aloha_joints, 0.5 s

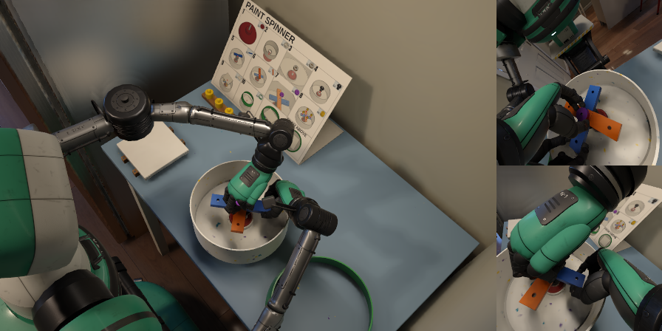R joints 38 23 -17 96 70 -91 -5, 490 -90 116, -33 33 -88, 70 71 1, 14, tips 16 26 124, 15 65 125, 7 45 63, -10 43 56, -22 42 50. L joints 96 -2 -95 51 124 -108 -120, 446 -48 142, 2 2 -100, 100 5 2, 25, tips 17 -26 125, 24 -65 125, 6 -67 125, -10 -42 56, -22 -42 51. Torso joints 278. Base. Camera 131 -439 1096, 35 40 -85, 77 -64 1
[1.683, -0.033, -1.650, 0.893, 2.162, -1.882, -2.094, 0.26, 0.017, -0.026, 0.125, 0.024, -0.065, 0.125, 0.006, -0.067, 0.125, -0.010, -0.042, 0.056, -0.022, -0.042, 0.051, 0.671, 0.407, -0.299, 1.676, 1.217, -1.583, -0.079, 0.14, 0.016, 0.026, 0.124, 0.015, 0.065, 0.125, 0.007, 0.045, 0.063, -0.010, 0.043, 0.056, -0.022, 0.042, 0.050, 0.278, 0.000, 0.000, 0.000]

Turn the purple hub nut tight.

[1.707, 0.377, -1.666, 1.429, 2.191, -1.207, -1.161, 0.40, 0.016, -0.019, 0.124, 0.024, -0.073, 0.125, 0.006, -0.073, 0.126, -0.010, -0.040, 0.063, -0.022, -0.040, 0.057, 0.665, 0.407, -0.301, 1.674, 1.214, -1.578, -0.083, 0.01, 0.016, 0.046, 0.118, 0.018, 0.046, 0.119, 0.007, 0.045, 0.063, -0.010, 0.043, 0.056, -0.022, 0.042, 0.050, 0.279, 0.000, 0.000, 0.000]
